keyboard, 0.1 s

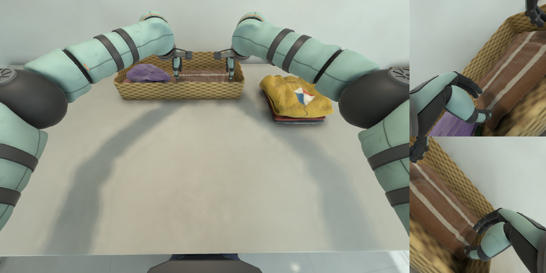R 96 321 530, 0 100 8, -3 -8 100, 34, tips 13 16 104, 18 63 105, 3 63 105. L -102 320 530, 0 100 7, -5 7 -100, 35, tips 12 -15 105, 18 -63 105, 4 -63 106. Base. Head 0 34. Camera 399, 0 81 58, 100 0 0

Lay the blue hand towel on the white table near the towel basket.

R> d1 r8 s2 i1 x1 L> a1 r8 s1 i1
